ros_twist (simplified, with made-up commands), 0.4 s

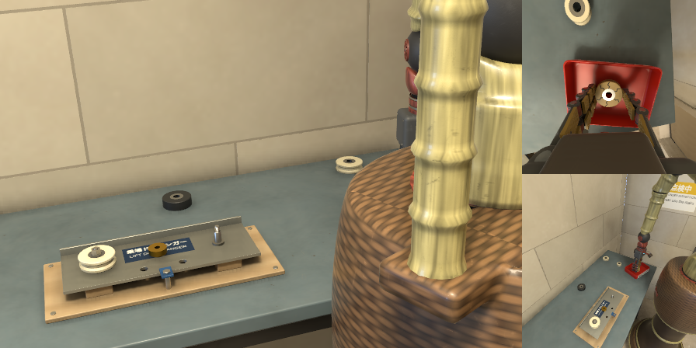R 307 -254 36, 0 0 -100, -59 -81 0, 54. Camera -308 605 557, 71 -58 -39, -65 -76 -5

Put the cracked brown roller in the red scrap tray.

twist: {linear: {x: 0.000, y: 0.001, z: -0.019}, angular: {x: 0.00, y: 0.00, z: 0.00}}
gripper: {position: 0.071}
